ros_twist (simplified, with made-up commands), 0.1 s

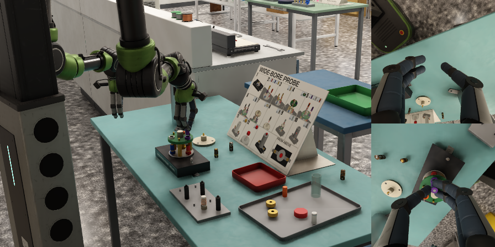R 436 49 905, 0 0 -100, -95 -30 0, 3, tips 0 -11 145, 12 8 146, -12 9 147. L 373 392 886, 0 -1 -100, 64 77 0, 30, tips 0 24 145, 12 -23 146, -12 -22 146. Base. Camera -549 -1254 1511, 56 75 -34, 79 -61 -5

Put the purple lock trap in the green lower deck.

right_twist: {linear: {x: -0.001, y: -0.006, z: -0.029}, angular: {x: 0.00, y: 0.00, z: 0.00}}
right_gripper: {position: 0.000}
right_thumb: {thumb_x: 0.000, thumb_y: 0.000, thumb_z: 0.000}
right_index: {index_x: 0.000, index_y: 0.000, index_z: 0.000}
right_middle: {middle_x: 0.000, middle_y: 0.000, middle_z: 0.000}
left_twist: {linear: {x: 0.000, y: 0.000, z: 0.000}, angular: {x: 0.00, y: 0.00, z: 0.00}}
left_gripper: {position: 0.030}
left_thumb: {thumb_x: 0.000, thumb_y: 0.000, thumb_z: 0.000}
left_index: {index_x: 0.000, index_y: 0.000, index_z: 0.000}
left_middle: {middle_x: 0.000, middle_y: 0.000, middle_z: 0.000}
cmd_vel: {linear: {x: 0.000, y: 0.000}, angular: {z: 0.00}}
